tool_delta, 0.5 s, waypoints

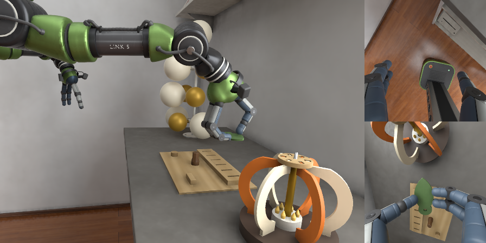R 126 139 554, 23 97 4, -89 23 -41, 24, tips 0 -21 129, 12 20 130, -12 20 130. L -470 153 1064, 9 99 6, 73 -2 -68, 126, tips 0 75 145, 12 -74 147, -12 -74 147. Camera 1098, 1 19 98, 100 -5 0

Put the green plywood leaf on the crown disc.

R647473475486498526485t500503498i500497499m500498499 L500500500500500500500
